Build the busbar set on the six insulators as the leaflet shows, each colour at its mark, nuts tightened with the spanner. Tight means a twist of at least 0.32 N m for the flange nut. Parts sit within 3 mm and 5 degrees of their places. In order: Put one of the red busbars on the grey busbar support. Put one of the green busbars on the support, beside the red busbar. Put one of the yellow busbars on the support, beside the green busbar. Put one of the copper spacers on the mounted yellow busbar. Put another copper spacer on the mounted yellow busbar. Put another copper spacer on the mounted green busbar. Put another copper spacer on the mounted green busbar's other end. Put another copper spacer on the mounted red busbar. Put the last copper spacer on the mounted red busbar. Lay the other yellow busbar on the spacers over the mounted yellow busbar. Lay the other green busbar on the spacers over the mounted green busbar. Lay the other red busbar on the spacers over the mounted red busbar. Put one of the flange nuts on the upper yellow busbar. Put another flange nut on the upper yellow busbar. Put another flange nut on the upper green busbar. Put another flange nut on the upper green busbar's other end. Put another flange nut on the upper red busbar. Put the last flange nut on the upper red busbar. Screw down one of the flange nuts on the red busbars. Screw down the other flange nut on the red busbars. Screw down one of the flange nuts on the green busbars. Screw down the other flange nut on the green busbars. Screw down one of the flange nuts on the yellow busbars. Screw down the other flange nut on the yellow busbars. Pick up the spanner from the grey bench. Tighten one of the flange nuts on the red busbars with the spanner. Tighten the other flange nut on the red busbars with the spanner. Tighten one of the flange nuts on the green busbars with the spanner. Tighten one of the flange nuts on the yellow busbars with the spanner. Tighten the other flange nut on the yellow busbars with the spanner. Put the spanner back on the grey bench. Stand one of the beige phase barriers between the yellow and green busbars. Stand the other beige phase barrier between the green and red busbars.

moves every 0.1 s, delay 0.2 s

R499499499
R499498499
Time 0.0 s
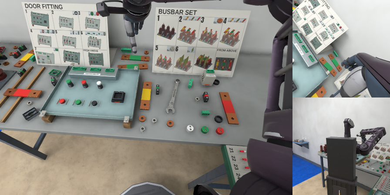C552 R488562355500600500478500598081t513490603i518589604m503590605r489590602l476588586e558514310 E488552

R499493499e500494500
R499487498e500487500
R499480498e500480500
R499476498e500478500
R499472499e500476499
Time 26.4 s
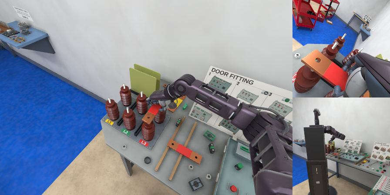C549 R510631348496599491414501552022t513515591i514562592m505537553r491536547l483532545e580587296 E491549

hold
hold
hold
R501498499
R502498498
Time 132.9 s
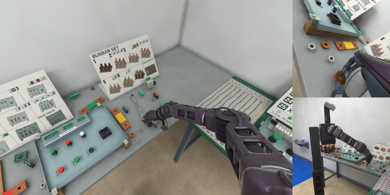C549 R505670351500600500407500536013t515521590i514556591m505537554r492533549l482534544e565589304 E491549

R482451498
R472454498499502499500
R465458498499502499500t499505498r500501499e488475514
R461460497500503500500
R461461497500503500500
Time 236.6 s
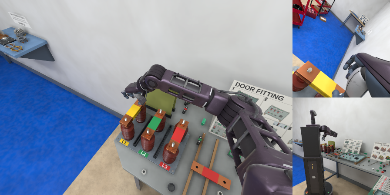C549 R486621350500600501414500551033t512508592i513570592m505536562r492534555l482533550e565583308 E491549

B502471447
B502466439
B502462432
B503458426
B502456421
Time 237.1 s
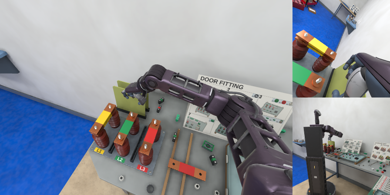C549 R486621350500600500414500551033t512508592i513570592m505536562r492534555l482533550e565583307 E491549

B502455419
B502455418
B502455418
B502455420
B502457424
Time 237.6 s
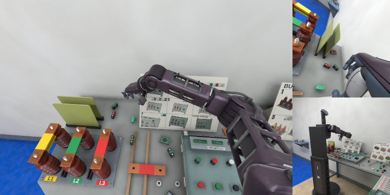C549 R485621350500600500414500551033t512508592i513570592m505536562r492534555l482533550e564583307 E491549

B503460428
B502464435
B502468442
B502473451
B502479462
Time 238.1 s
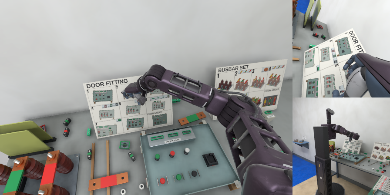C549 R485621350500600500414500551033t512508592i513570592m505536562r492534555l482533550e560583308 E491549

B502485472
B501491483
hold
hold
hold
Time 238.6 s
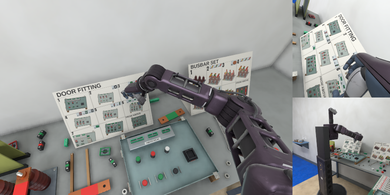C549 R485621350500600500414500551033t512508592i513570592m505536562r492534555l482533550e563583307 E491549

hold
hold
hold
hold
hold
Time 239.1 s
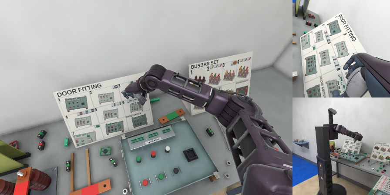C549 R485621350500600500414500551033t512508592i513570592m505536562r492534555l482533550e564583307 E491549

R512508504500504500500t500501499
R527517509500508500500
R540526513500512500500
R545529515500514500500
R547531516500515500500
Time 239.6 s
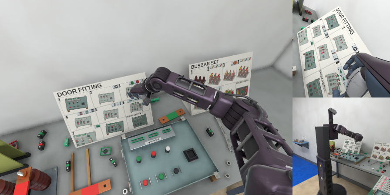C549 R494626353500600500419500559032t512509591i513570592m505536562r492534555l482533550e570585304 E491549

R547530517500515499500
R547531517500515499500
R547530516501515500500
R547531516501515500500
R546531516500514500500
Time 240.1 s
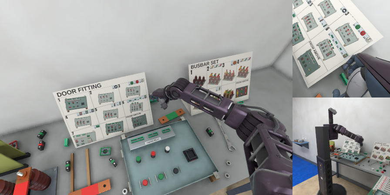C549 R518642362500600500437500578032t512509591i513570592m505536562r492534555l482533550e578589296 E491549

R538531513500512499500
R529532510500509499500
R517532506501506499500
R509532503501503500500
R503531501e487509502
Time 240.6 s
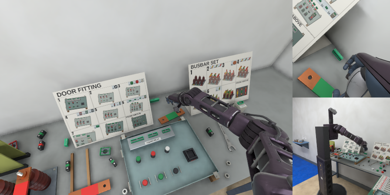C549 R536658369500600500452500588032t512509591i513570592m505536562r492534555l482533550e578593293 E491549

R500528500
R499517499
hold
R499500498
hold
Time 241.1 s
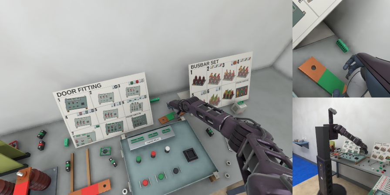C549 R537669369500600500453500588032t512509591i513570592m505536562r492534555l482533550e573597294 E491549

hold
R499507499
R499514499
R499517498
R500514499500501500500
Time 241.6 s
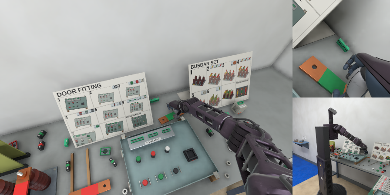C549 R537672369500600500453500588032t512509591i513570592m505536562r492534555l482533550e571598294 E491549

R500513499
R500511499
hold
hold
R500501499t500499501
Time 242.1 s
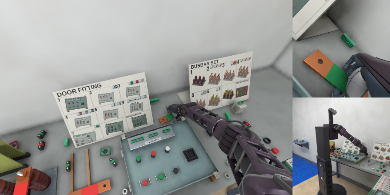C549 R537678369500600500454500589032t513509591i513570592m505536562r492534555l482533550e567600294 E491549

hold
Rt499499501
hold
Rt500504499i500495499
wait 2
Rt500505500i500495500
